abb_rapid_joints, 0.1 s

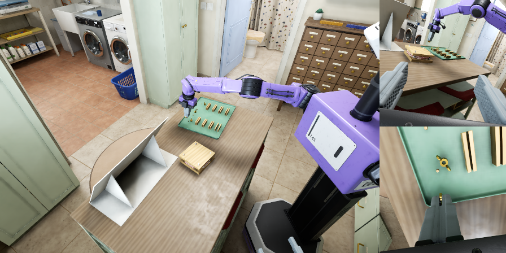R joints 106 1 -57 58 -143 83 57, 599 -506 86, 7 -1 -100, -75 66 -6, 2. L joints 117 72 29 91 50 -95 90, 468 285 162, 8 -100 6, -99 -7 13, 94. Torso joints 777. Base. Camera 771 449 868, -14 -73 -67, -98 20 -1
T_ROB_R: MoveAbsJ [106.4,1.1,-57.1,58.0,-143.4,82.7,57.3], vmax, fine, tool0;
T_ROB_R: g_MoveTo 2.3;
T_ROB_L: MoveAbsJ [117.5,72.0,28.7,90.8,50.1,-94.9,89.7], vmax, fine, tool0;
T_ROB_L: g_MoveTo 94.0;
Set_torso [776.6];
Set_base [0.0,0.0,0.0];

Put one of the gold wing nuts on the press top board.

T_ROB_R: MoveAbsJ [115.6,1.5,-56.1,70.9,-135.2,72.9,47.2], vmax, fine, tool0;
T_ROB_R: g_MoveTo 0.0;
T_ROB_L: MoveAbsJ [117.5,72.0,28.6,90.9,50.0,-94.7,89.6], vmax, fine, tool0;
